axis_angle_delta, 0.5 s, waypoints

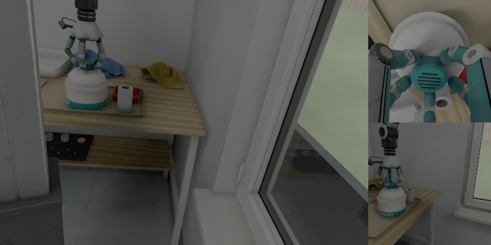R 495 -275 162, 0 0 -100, -11 -99 0, 55, tips 0 -36 147, 34 -11 146, 21 29 146, -20 29 146, -34 -11 147. Base. Camera -506 -140 454, 78 -44 -44, -43 -89 15

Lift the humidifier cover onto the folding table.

position: 0.0 0.0 -0.1; rotation: -0.04 0.00 1.00 0.2; gripper: 4.1; thumb: 0.0 0.5 -0.1; index: -0.7 0.2 0.0; middle: -0.5 -0.6 0.0; ring: 0.4 -0.7 0.0; little: 0.8 0.3 0.0
base: 0.0 0.0 0.0
